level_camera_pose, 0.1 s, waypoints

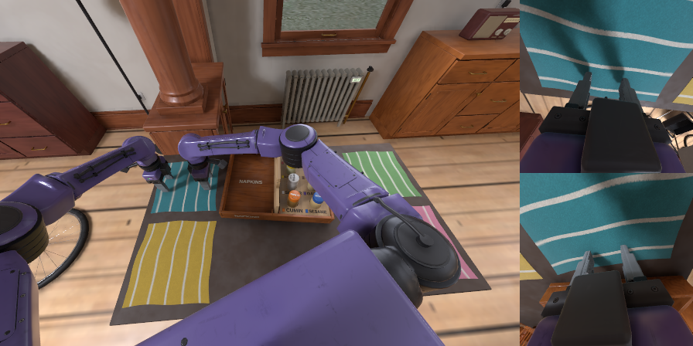R -218 617 389, 0 100 0, -5 0 100, 51. L -387 618 381, 0 100 0, 4 0 -100, 52. Base. Head -25 55. Camera 640, 0 82 57, 100 0 0
R445654347500600500495500600051 L403654345500600500504500400052 B500500500 E500500

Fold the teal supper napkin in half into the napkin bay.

R445657347 L403657345500600500505500400052 E502495
